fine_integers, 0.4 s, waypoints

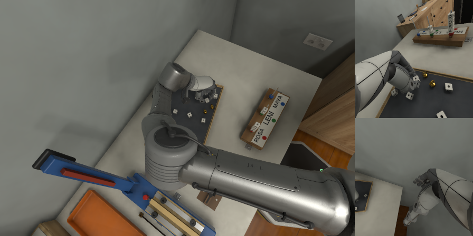R 624 -40 461, 0 0 -100, 100 0 0, 104, tips 9 -10 133, 25 112 135, 7 113 135, -11 113 131. L 579 193 49, -13 3 -99, 28 96 -1, 4, tips 16 -35 134, 17 -63 135, 7 -47 74, -10 -43 66. Camera 331 442 778, 34 -12 -93, -63 -77 -13
62367,-3993,46095,-22215,-22213,55,10370,876,-997,13307,2490,11227,13491,653,11270,13534,-1139,11310,13134,57924,19347,4922,-4305,-29740,-215,383,1600,-3499,13408,1735,-6311,13541,716,-4692,7441,-1042,-4335,6606

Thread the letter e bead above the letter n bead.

62328,-4052,46114,-22216,-22214,26,10370,877,-994,13308,2491,11222,13493,655,11266,13535,-1140,11305,13136,51993,15715,10302,-8609,-28773,-592,0,1682,-4183,13197,1828,-5663,13370,720,-4695,6988,-1042,-4435,6306
